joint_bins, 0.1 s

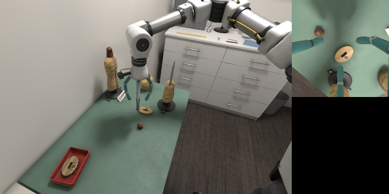R joints 114 52 -124 93 -78 72 -72, 543 -265 108, 0 0 -100, 31 -95 0, 79, tips 0 -46 199, 40 22 200, -39 22 199. Torso joints 338. Base. Camera 376 253 604, 18 -74 -65, -96 -28 5

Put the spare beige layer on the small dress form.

123 135 130 130 123 127 137 116 128 128 128 128 128 128 128 128 128 128 128 128 128
